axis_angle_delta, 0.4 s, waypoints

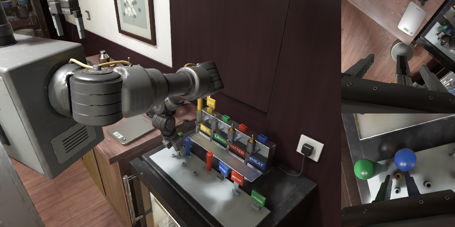R 515 -196 33, 34 -15 -93, -39 -92 0, 30. L 384 186 559, 0 0 -100, 0 -100 0, 110. Base. Camera -229 -616 766, 72 45 -53, 50 -86 -4

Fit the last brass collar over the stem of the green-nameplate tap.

right position: 0.0 0.0 -0.7; rotation: 0.52 -0.85 0.06 0.1
left position: 0.0 0.0 0.0
base: 0.0 0.0 0.0
